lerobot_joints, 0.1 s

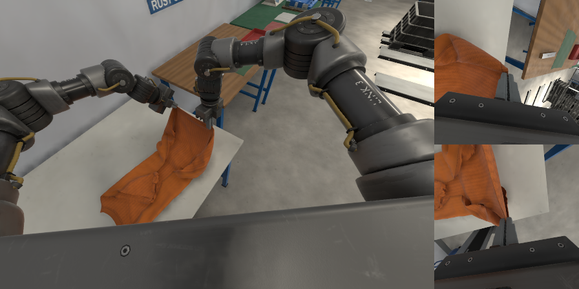R joints 97 0 -109 78 -70 15 -57, 535 -10 222, -6 6 -100, 72 -69 -8, 2. L joints 81 31 -92 87 -49 -18 6, 676 148 219, 47 -33 -82, 59 -57 57, 2. Torso joints 852. Base. Head -5 58. Camera 119 -6 733, 53 -5 -85, -9 -100 0
{"right_j1.pos": 96.5, "right_j2.pos": -0.1, "right_j3.pos": -109.5, "right_j4.pos": 78.0, "right_j5.pos": -69.7, "right_j6.pos": 14.5, "right_j7.pos": -57.1, "right_grip.pos": 2, "left_j1.pos": 81.4, "left_j2.pos": 31.3, "left_j3.pos": -92.1, "left_j4.pos": 87.0, "left_j5.pos": -48.7, "left_j6.pos": -17.5, "left_j7.pos": 5.6, "left_grip.pos": 2, "t1.pos": 852.1, "forward.pos": 0.0, "left.pos": 0.0, "turn_left.pos": 0.0, "pan.pos": -5.0, "tilt.pos": 58.0}

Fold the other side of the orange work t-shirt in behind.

{"right_j1.pos": 96.5, "right_j2.pos": -1.1, "right_j3.pos": -109.5, "right_j4.pos": 77.2, "right_j5.pos": -69.7, "right_j6.pos": 14.8, "right_j7.pos": -57.4, "right_grip.pos": 2, "left_j1.pos": 81.9, "left_j2.pos": 32.4, "left_j3.pos": -93.1, "left_j4.pos": 88.1, "left_j5.pos": -48.1, "left_j6.pos": -17.5, "left_j7.pos": 6.4, "left_grip.pos": 1, "t1.pos": 852.2, "forward.pos": 0.4, "left.pos": 0.0, "turn_left.pos": -0.1, "pan.pos": -5.0, "tilt.pos": 58.0}
